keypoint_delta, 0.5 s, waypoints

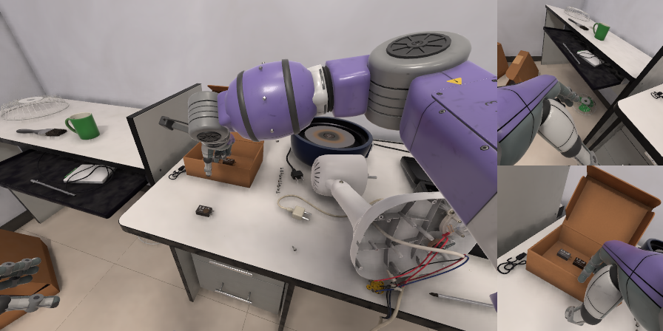R -96 322 463, -18 98 9, 23 -5 97, 28, tips 15 16 124, 15 74 125, 6 44 74, -10 40 66. L -355 364 173, 50 65 57, 81 -12 -57, 96, tips 15 12 123, 21 -106 124, 4 -106 125, -13 -107 122. Camera 420, 0 58 82, 100 0 0

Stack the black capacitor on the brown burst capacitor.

R564520574423468527428470517t500502500i500502500m500500501r500500499 L500500500500500500500500500
